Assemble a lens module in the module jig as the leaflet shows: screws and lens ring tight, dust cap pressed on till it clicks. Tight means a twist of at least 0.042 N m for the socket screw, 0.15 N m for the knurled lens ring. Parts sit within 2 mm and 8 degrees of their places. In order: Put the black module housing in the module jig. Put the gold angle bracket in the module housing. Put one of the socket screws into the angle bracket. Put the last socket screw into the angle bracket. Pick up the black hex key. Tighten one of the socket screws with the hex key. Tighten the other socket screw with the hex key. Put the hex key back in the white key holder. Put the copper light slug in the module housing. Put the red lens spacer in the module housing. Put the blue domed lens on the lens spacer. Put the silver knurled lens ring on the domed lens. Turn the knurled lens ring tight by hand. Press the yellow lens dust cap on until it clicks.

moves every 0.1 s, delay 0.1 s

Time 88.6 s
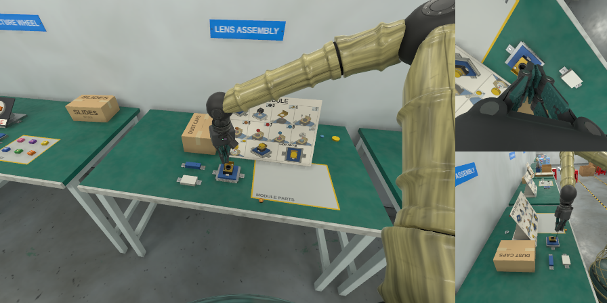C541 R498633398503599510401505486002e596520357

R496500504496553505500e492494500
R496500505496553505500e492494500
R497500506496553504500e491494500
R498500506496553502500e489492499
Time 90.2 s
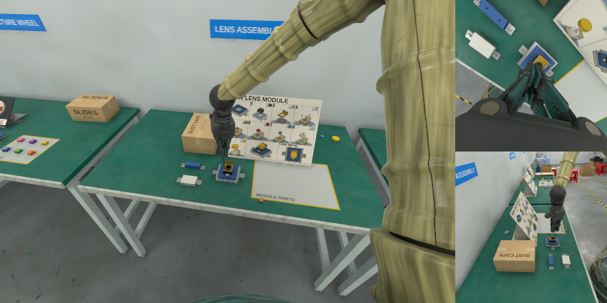C541 R498633405499600500600501506002e563493346

R505501498500553499500e466483486
R504501497500553499500
R503501496499553500500
R502501496499550500500
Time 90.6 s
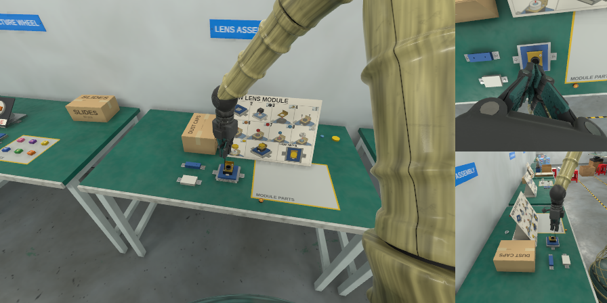C541 R500633405500600500573500432002e548486340

R501501497500531500500e479494492
R500501498500511500500
hold
hold
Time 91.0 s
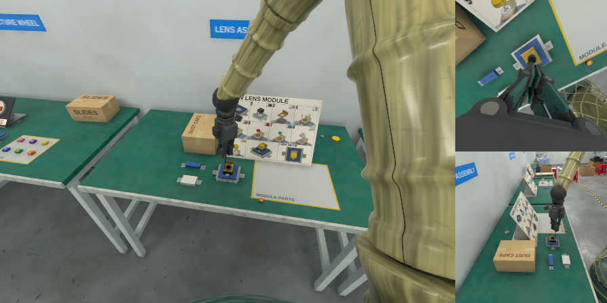C541 R500633404500600501551501414002e542484337

R497500498501489497500
R494499496504480494500
R493498496505485493500
R494498496504494494500
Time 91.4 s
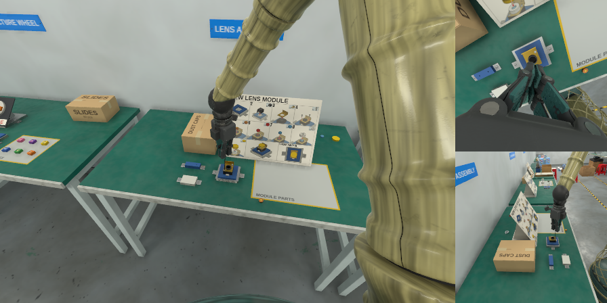C541 R498633403506600506566500425002e536482334

R497498498502499497500
R499498500501500499500
R500498501
R500498500
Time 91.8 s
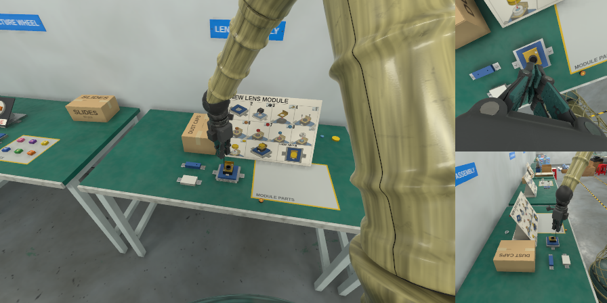C541 R497632403509599508567500426002e531481332

R501499499
R502499498
R500500500
R498500502
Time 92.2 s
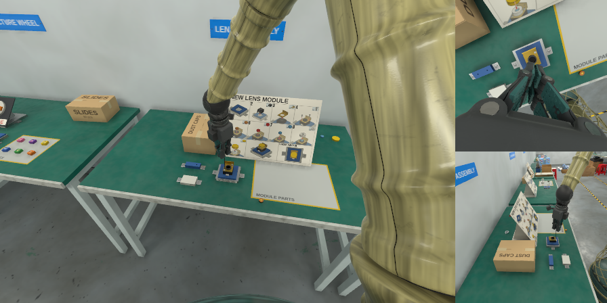C541 R498631402509599508567500426002e532481332

hold
hold
hold
hold
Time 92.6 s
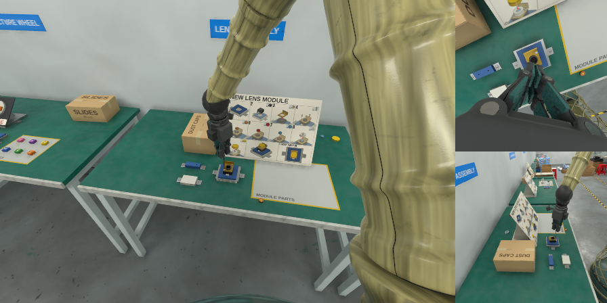C541 R498631403509599508567500426002e532481332

hold
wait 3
R501496500500504501500
R503493501500508502500
R507494504499510502500
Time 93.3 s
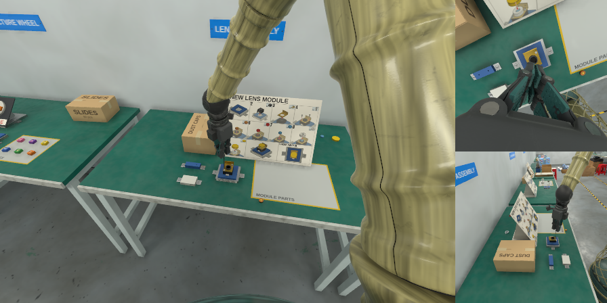C541 R498630403508599508564501423002e533481331

R512498508499510503500e516502506
R515500511498510504500
R517500511497510504500
R515500510497510504500
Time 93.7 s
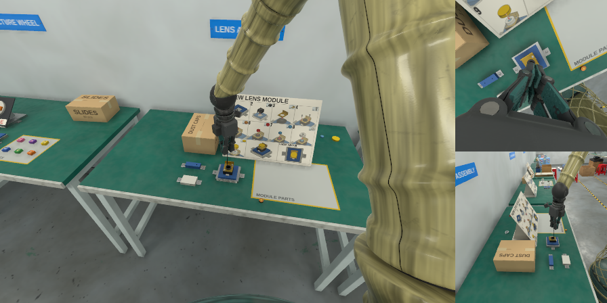C541 R503630406504600504551501414002e541482335

R512501508498510503500
R509501506498510502500
R506502504499509502500
R503501502500505501500
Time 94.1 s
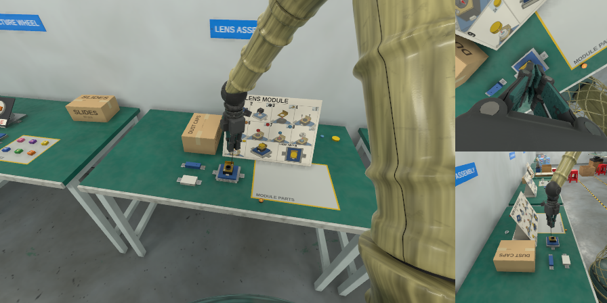C541 R508630410500600500537500407002e545484337

hold
hold
hold
hold
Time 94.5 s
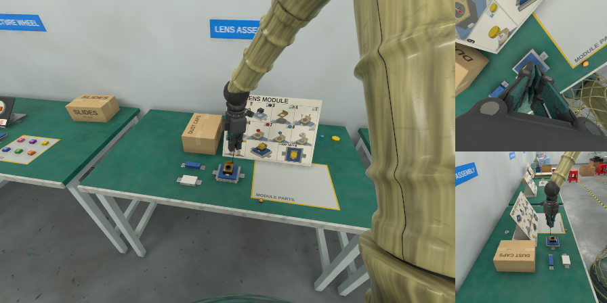C541 R509630410500600500535500406002e545484337

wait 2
R500502500
R500503500
R500503501
R500502500
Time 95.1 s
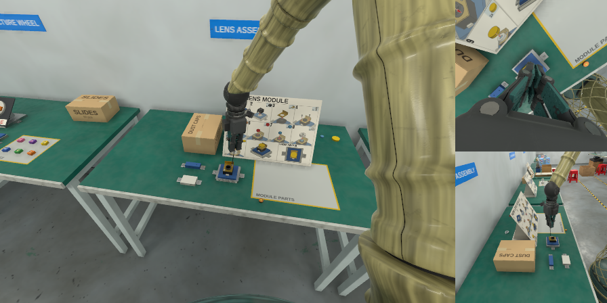C541 R509631410500600500535500406002e545484338

R500502500
R500502499
R500502500
R500502500
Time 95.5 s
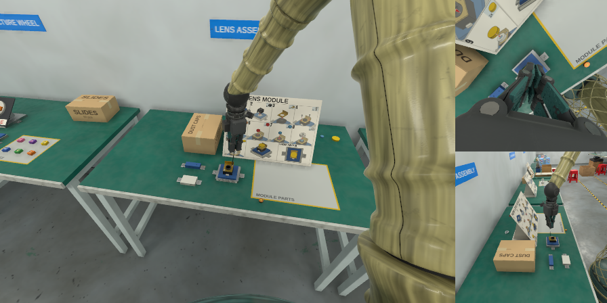C541 R509632410500600500535500406002e545485338

hold
hold
R501501498500520500500e488498496
R501501496500540500500
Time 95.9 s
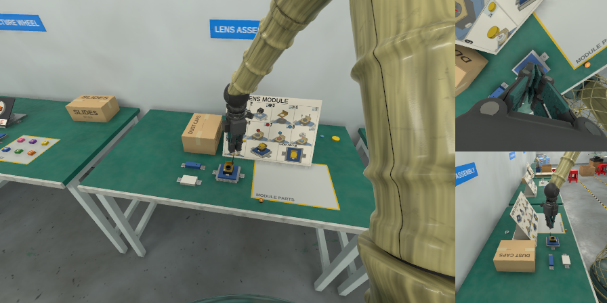C541 R509632410499600500524500403002e543484337

R501501495500547499500
R500501495499547499500e463497489
R499501496500547499500e465498489
R499501496500547499500
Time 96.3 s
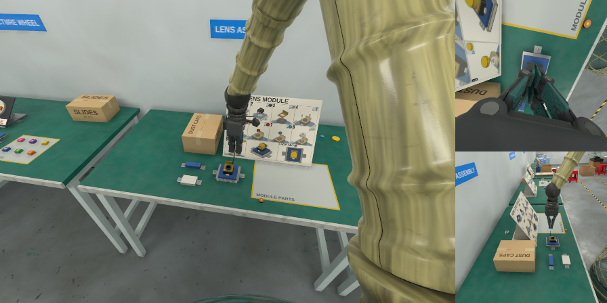C541 R510632408500600500455500411002e528483333

R497501496500547500500
R496501496500548500500
R496501497500548499500
R496501499500544499500e464508490
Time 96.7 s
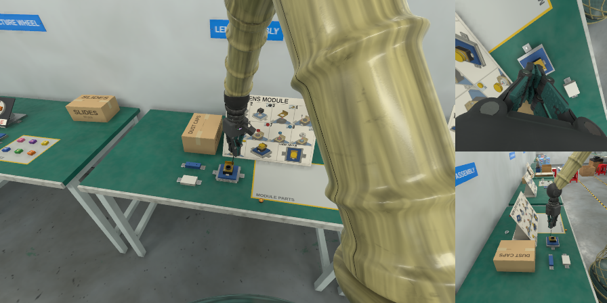C541 R508632407500600500408500462002e511484327

R497500499500527500500e481505495
hold
R501501500500502500500
hold
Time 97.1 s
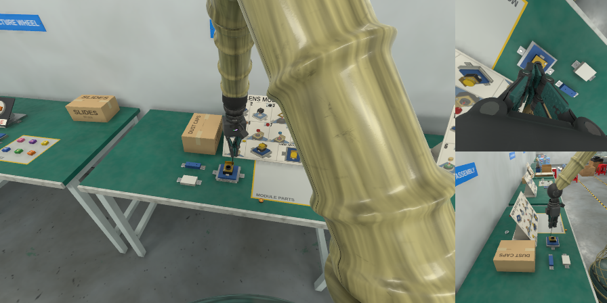C541 R508632406500600500401500485002e506485326

hold
R499500500500500500514
hold
hold
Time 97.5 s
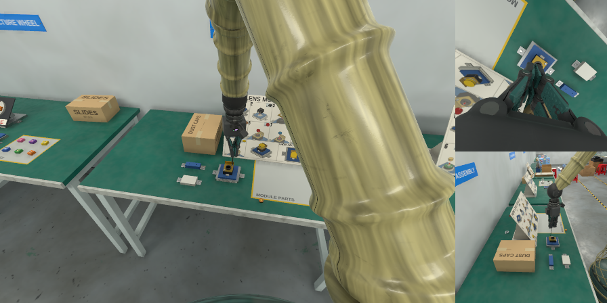C541 R508632406500600500401500485016e506485325

R500500500
R500499500500497500522
R500496500500486500500
R500492500500472500514
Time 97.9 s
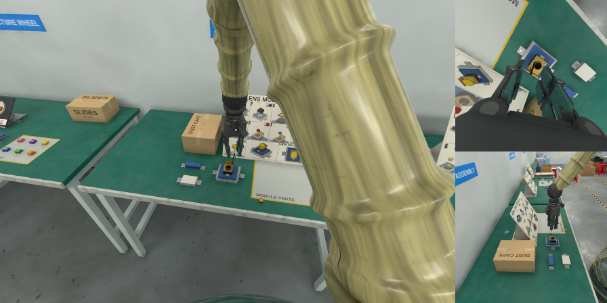C541 R508632406500600500402500481041e506485326

R500489500500458500500
R500489499501448500500e542488505
R500493499501444500500e548490508
R500496499500444500500e546494510
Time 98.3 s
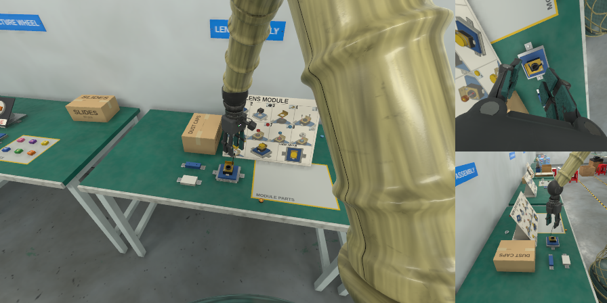C541 R508628406500600501444501417046e524480328

R500498499500444500500e544498511
R499499500501444500500
R500499499501444500500e543503512
R500499499501444499500
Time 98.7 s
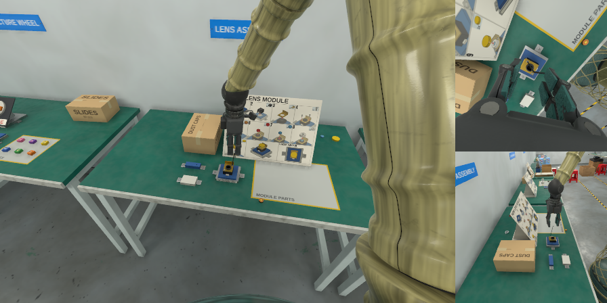C541 R508627406500600502526502403046e543480332

R500500500501444499500e544509513
R499500499501444499500
R500500499501444499500
R500500499501443498500e542516513
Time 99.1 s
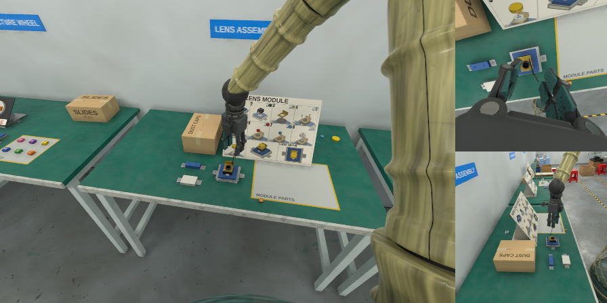C541 R507627406499600503590502457046e560484337

R499500499501443498500
R500500499501444498500
R500500499501444498500e537521512
R499500499501444498500
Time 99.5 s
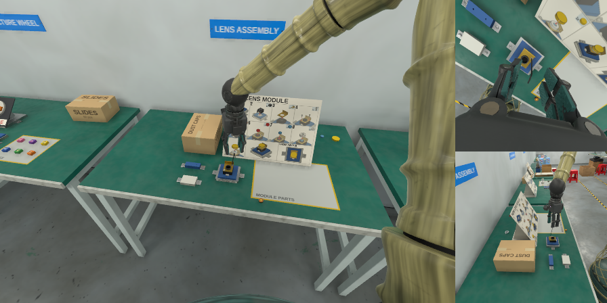C541 R507627405500600504595499531046e573490341

R500500499501444498500e533523510
R500500499501444497500
R499499499501444497500e527524509
R499500499501444497500
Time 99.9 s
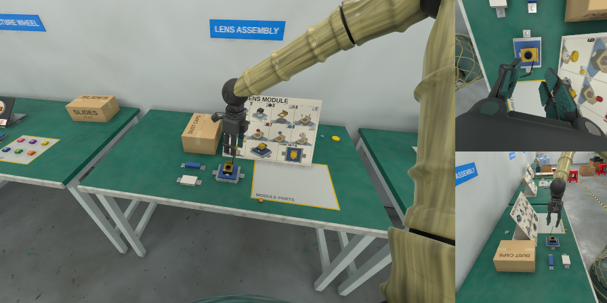C541 R507627405499600505529495596046e591502347

R500500500501445497500
R500500499501446497500e520521507
R499500499501446497500
R500500499501446497500
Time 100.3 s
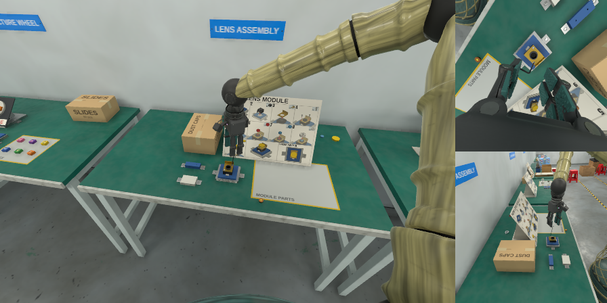C541 R507627405499600506449494586046e599511350

R500500499501446497500e515518504
R499500499501446497500
R500500499501447497500e512516504
R500500499501448496500
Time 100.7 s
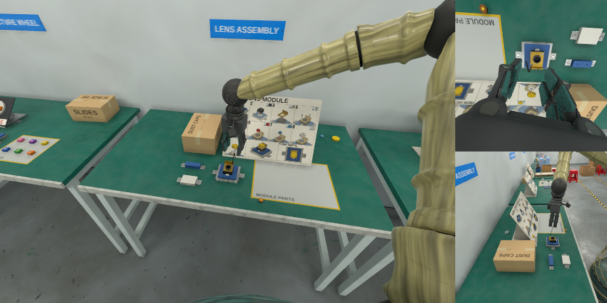C541 R507627405499600507402497521046e605518352

R499500499501460497500e507511503
R499500500501481499500
R500500500
hold
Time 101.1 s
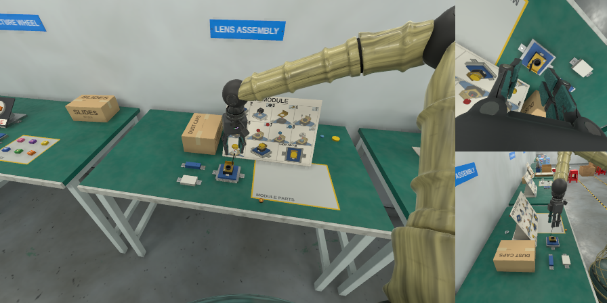C541 R507627405499600508401500485046e607521352

hold
hold
hold
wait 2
R501506500500501502494
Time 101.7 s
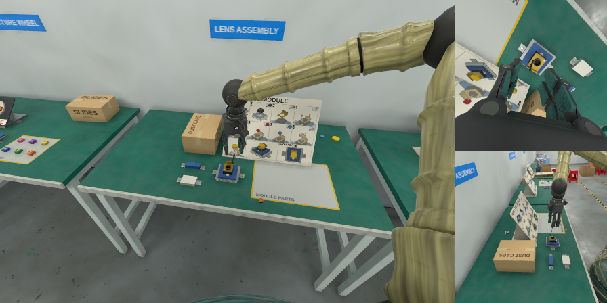C541 R507627405499600508401500485046e607521352

R503512500500501505487
R503512500500501504500
R502509500500501502494
R500505500
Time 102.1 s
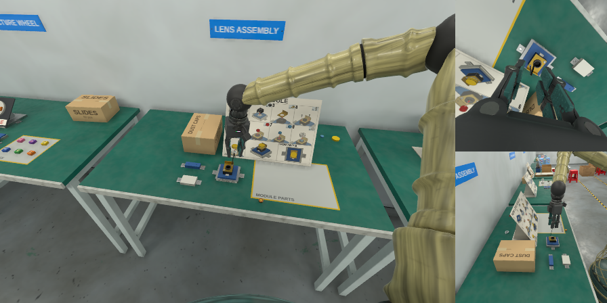C541 R508632405494599508401495486026e610524352

R499503499500500501500
hold
hold
R500499500500500500474
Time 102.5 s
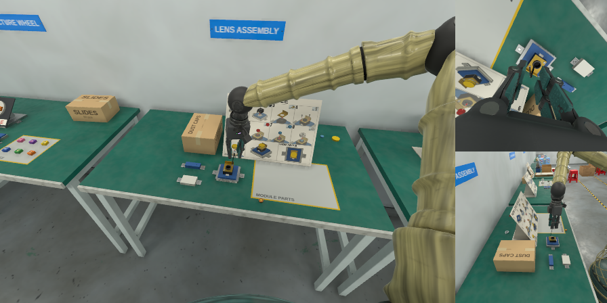C541 R508633405493599508401494487027e610525352

hold
hold
hold
hold
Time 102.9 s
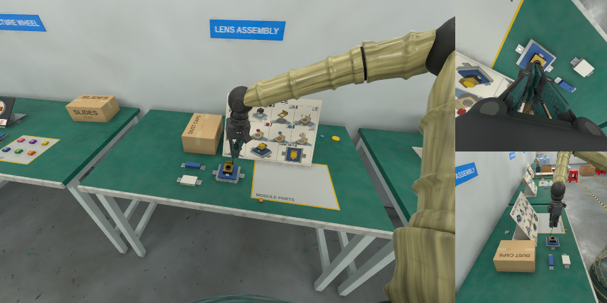C541 R509633405493599508401494487002e611525352

hold
R496500501498522500500e491496503
R493500502495544500500e481491505
R492500504494553500500e475485504
R492501505494554499500e473484504
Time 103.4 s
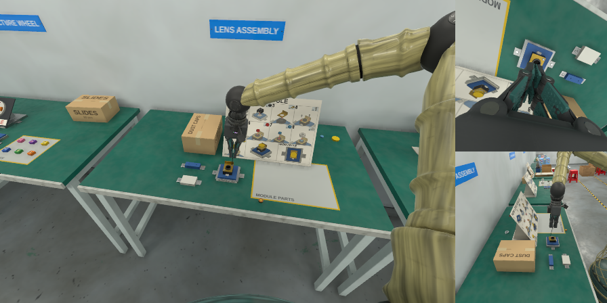C541 R507633405495600505404494529002e604521354

R494501505495555498500e472484503
R494501506496555498500e472483502
R496501506498555499500e474483500
R497501505499555499500e476481497
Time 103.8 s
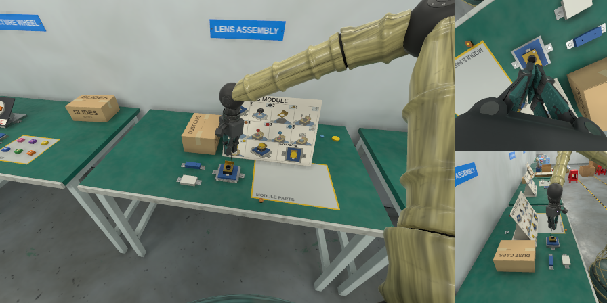C541 R504633408499600500458500591002e592514354

R499500504500555499500e477481495
R501500505500556499500e477480494
R502500505500555500500e476479493
R502500504500555500500e474479492
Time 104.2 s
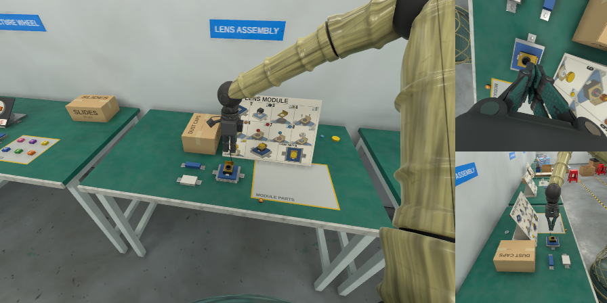C541 R504633410500600500539500592002e583505352

R503500503500555499500e472479491
R504501502500555499500
R504501501500555500500
R505501500499555500500e469482490
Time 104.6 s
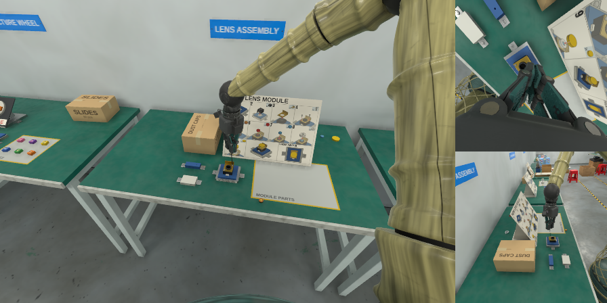C541 R506633412500600501595500533002e570495347

R505501499499555499500e468484490
R505501498499555499500e466485489
R504501497499555500500
R503501496500555500500
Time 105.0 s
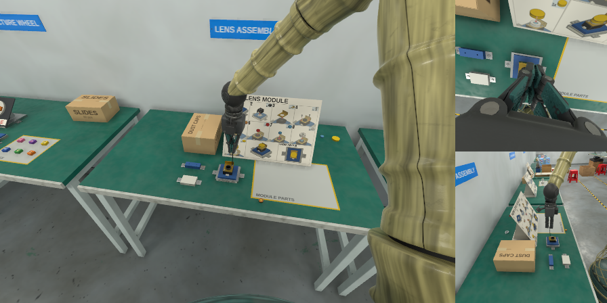C541 R508633412500600500587500451002e555488342

R502501495500555500500e459488487
R501501495500555500500e460491487
R501502494499555500500e459493487
R500502494499555499500e458495487
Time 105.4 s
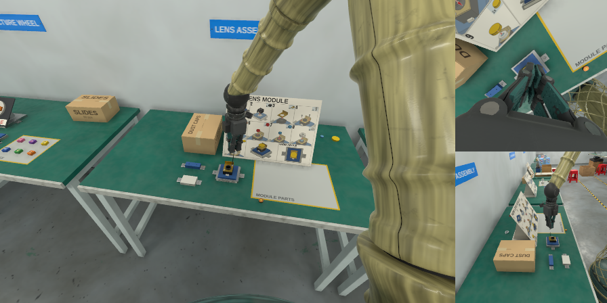C541 R509633410499600500532501405002e542484338

R498502495500555499500
R497502495500555499500
R497502495500555499500e455503486
R496502496500555500500
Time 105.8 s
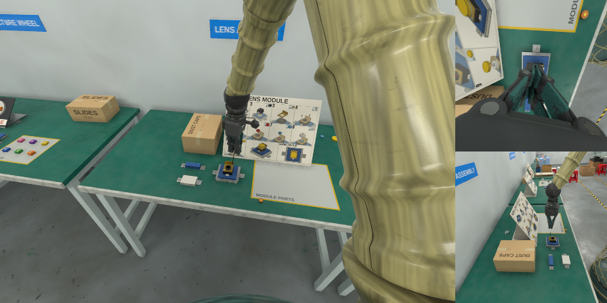C541 R509633408500600500442500419002e519483330

R495502497499554500500
R495502498499552500500
R496502499500534500500
hold
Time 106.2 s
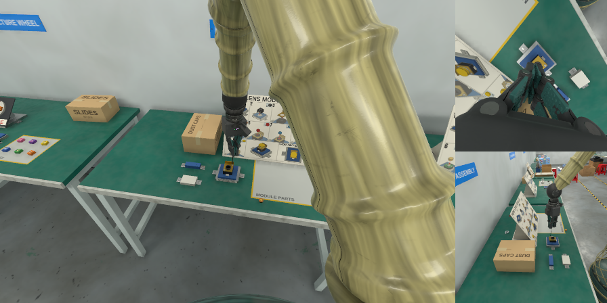C541 R507632407500600500403500477002e505486325

R500502499500502500500
hold
hold
R499502499500499500514
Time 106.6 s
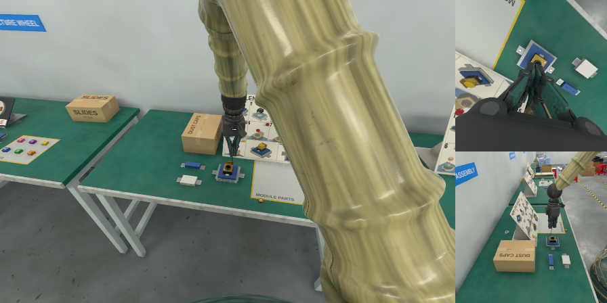C541 R507632407500600500401500489002e501487324

hold
hold
hold
R500499500500498500522
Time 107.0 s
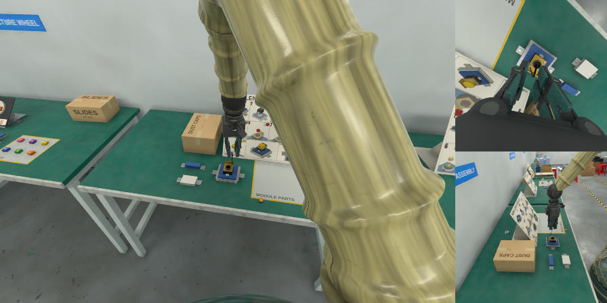C541 R507633407500600500401500488020e502487324

R500496500500487500500e512495502
R500492500500473500514e522490502
R500490499500459500500e532487503
R500489499500449500500e540486505
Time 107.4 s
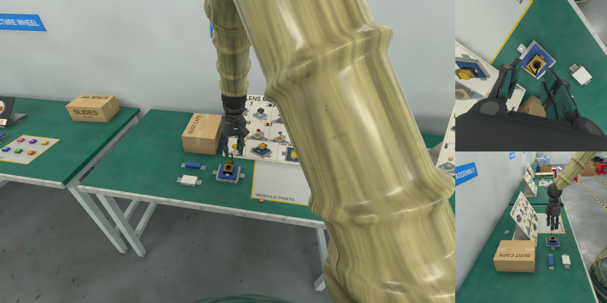C541 R507631407500600500405500468046e507485325

R500492499501444500500e544488507
R500495499501443500500e544492509
R500498499501444500500e544496511
R500499500501444499500
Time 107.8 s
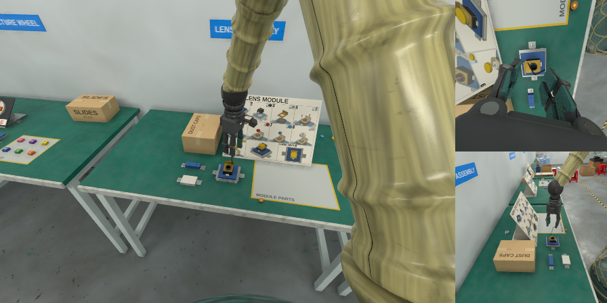C541 R507628406500600501468501405046e529480329

R500499499501444499500e543502512
R500499499500444499500
R500500500500444499500
R500500500501444499500e544509513
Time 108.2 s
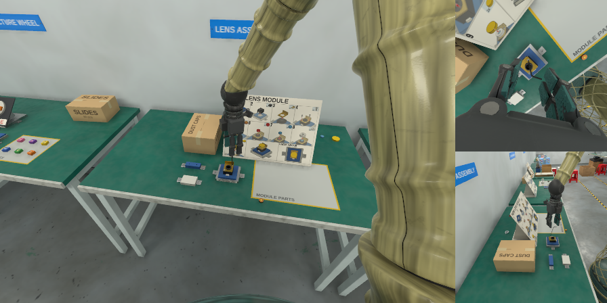C541 R507628406500600502551502414046e547481334

R499500499501444499500
R500499499501444499500
R500500499501444499500e542516513
R500500499501444498500
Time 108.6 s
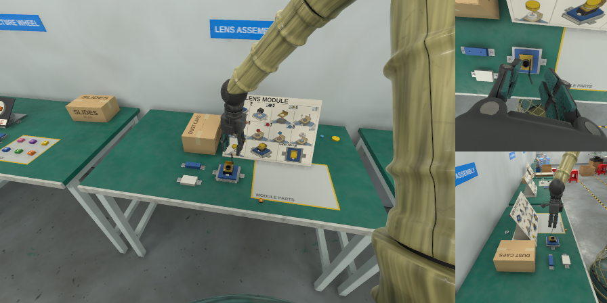C541 R507628406500600504599501483046e566487340

R500500499501443498500e539520512
R499500498501443498500
R500500499501444498500e535523511
R500500499501444497500
